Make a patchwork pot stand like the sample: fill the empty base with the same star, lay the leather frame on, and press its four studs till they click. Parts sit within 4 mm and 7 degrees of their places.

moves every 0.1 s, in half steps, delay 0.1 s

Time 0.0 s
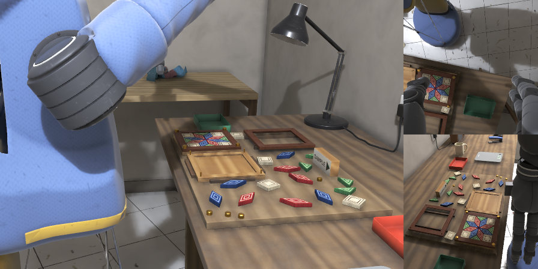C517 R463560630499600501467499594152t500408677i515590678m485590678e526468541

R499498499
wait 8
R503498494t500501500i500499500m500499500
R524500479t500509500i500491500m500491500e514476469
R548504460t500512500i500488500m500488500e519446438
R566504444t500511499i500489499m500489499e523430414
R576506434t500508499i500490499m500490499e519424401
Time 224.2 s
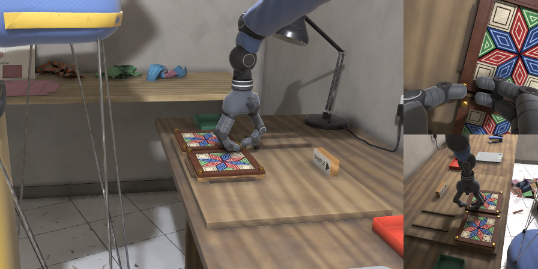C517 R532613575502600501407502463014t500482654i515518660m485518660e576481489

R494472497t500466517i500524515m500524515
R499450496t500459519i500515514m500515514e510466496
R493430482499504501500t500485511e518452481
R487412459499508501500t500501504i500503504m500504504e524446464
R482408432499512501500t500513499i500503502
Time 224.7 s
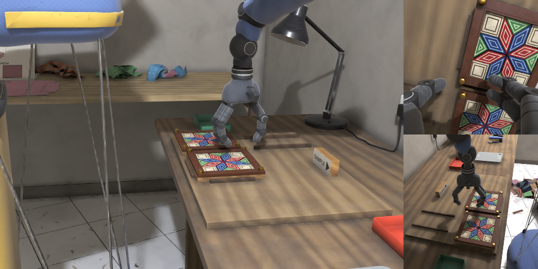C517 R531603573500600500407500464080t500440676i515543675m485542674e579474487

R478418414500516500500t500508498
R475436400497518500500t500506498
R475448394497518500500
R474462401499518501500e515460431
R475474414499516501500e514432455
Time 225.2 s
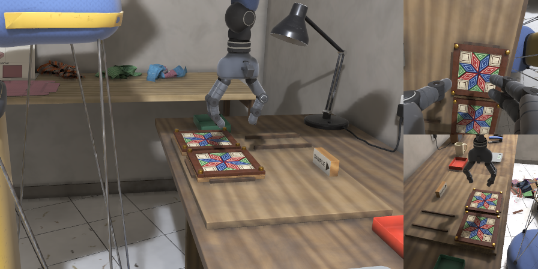C517 R525582549501600501402501478070t500453675i515545677m485546677e585463467

R481484437496512501500e511428480
R488494463496508501500e506454491
R493500482e504474493
R497498489
R497498492
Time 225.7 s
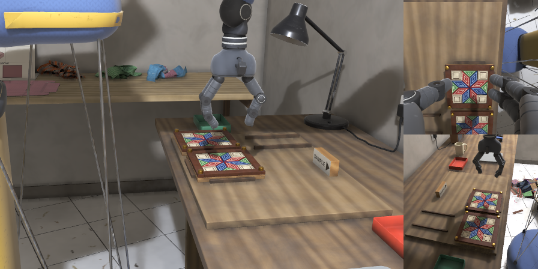C517 R521579534500600500401500488070t500453675i515545677m485546677e587450462

R496498496500502500500
hold
hold
hold
hold
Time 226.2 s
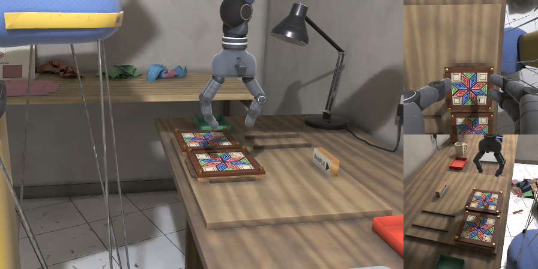C517 R521579533500600500401500489070t500453675i515545677m485546677e588449461

hold
hold
hold
hold
hold
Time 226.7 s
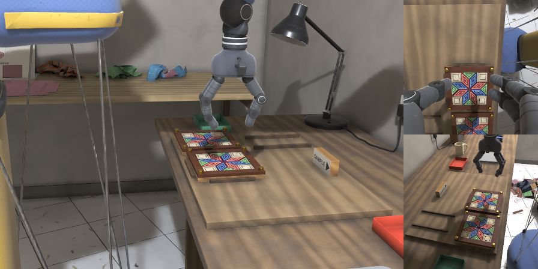C517 R521579533500600500401500489070t500453675i515545677m485546677e588449462

hold
hold
hold
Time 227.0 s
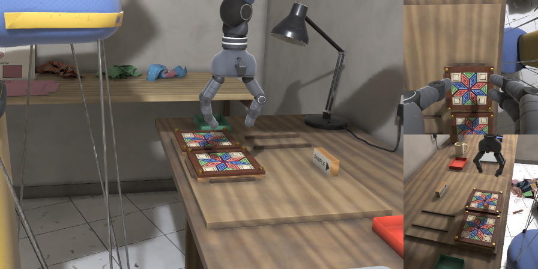C517 R521579533500600500401500489070t500453675i515545677m485546677e588449462

hold
hold
hold
hold
hold
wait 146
done
